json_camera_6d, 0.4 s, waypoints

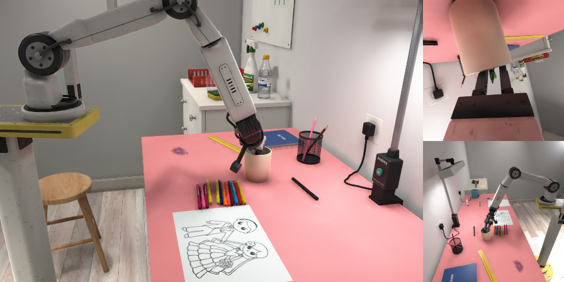R 135 24 1096, 21 34 92, -90 -30 32, 20. Camera 502, 1 -94 -35
{"arm": {"position": [0.135, 0.024, 1.096], "rotation": [-0.383, 0.890, -0.246, -0.900, -0.300, 0.316], "gripper": 0.020}}

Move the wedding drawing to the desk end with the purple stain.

{"arm": {"position": [0.139, -0.015, 1.066], "rotation": [-0.407, 0.876, -0.257, -0.889, -0.316, 0.332], "gripper": 0.060}}
